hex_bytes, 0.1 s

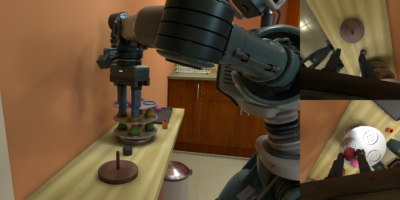R -104 115 841, 1 100 -1, 81 -1 58, 31. L -55 158 591, -1 100 1, -66 -2 75, 46. Base. Camera 1188, 0 21 98, 100 -1 0

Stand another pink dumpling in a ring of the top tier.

8027FB870800800800B9E800800800800800800955800800800
